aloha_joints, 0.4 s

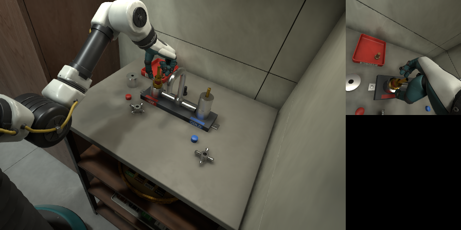R joints 40 0 86 -18 -91 26, 602 -284 110, 0 1 -100, 85 -52 0, 40, tips 15 19 124, 23 75 126, 6 74 125, -10 40 66, -21 39 60. Torso joints 353. Base. Camera 73 -540 500, 68 23 -70, 43 -90 11
[0.690, 0.005, 1.497, -0.311, -1.583, 0.452, 0.42, 0.015, 0.019, 0.124, 0.023, 0.075, 0.126, 0.006, 0.074, 0.125, -0.010, 0.040, 0.066, -0.021, 0.039, 0.060, 0.353, 0.000, 0.000, 0.000]

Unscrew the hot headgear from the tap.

[0.639, 0.004, 1.464, -0.312, -1.502, 0.474, 0.26, 0.015, 0.025, 0.124, 0.023, 0.066, 0.125, 0.006, 0.066, 0.126, -0.010, 0.040, 0.066, -0.020, 0.039, 0.060, 0.353, 0.000, 0.000, 0.000]
